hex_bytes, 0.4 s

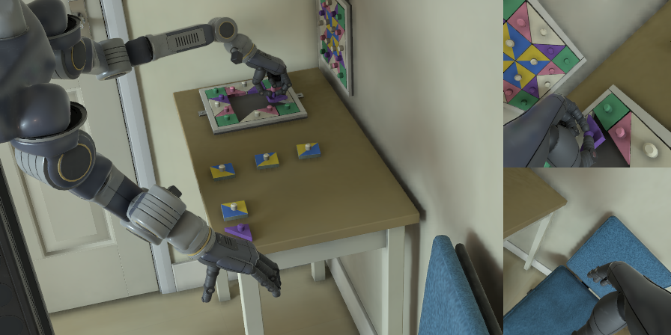R -103 909 1029, 0 100 0, 98 0 21, 96, tips 15 -12 123, 21 106 124, 4 106 125, -13 107 122, -28 104 102. L -24 968 1869, 4 100 1, -100 4 -7, 0, tips 18 -34 107, 19 -55 108, 7 -43 73, -10 -41 64, -22 -39 58. Base. Camera 1001, -5 54 84, 100 9 0

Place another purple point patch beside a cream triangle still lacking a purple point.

8008008008008008000008008008008008008008008008008008008008008008008028028637FD80581DFFC800800800800800800800800800800800800800800800800800800
